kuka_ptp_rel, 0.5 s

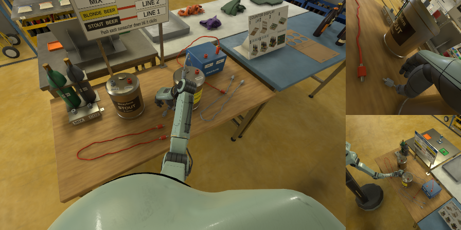R joints 39 28 86 34 -90 -66, 629 -293 75, 12 -11 -99, 85 52 5, 34, tips 19 30 148, 31 83 150, 8 82 150, -13 48 80. Torso joints 577. Base. Head -30 54. Camera 93 -37 798, 51 -29 -81, -50 -87 0

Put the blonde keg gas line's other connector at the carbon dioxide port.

PTP_REL {A1 0.53, A2 -0.62, A3 -5.85, A4 2.66, A5 0.76, A6 -8.39}
GRIP(33.7)
SET_index({index_x -0.6, index_y -1.1, index_z 0.8})
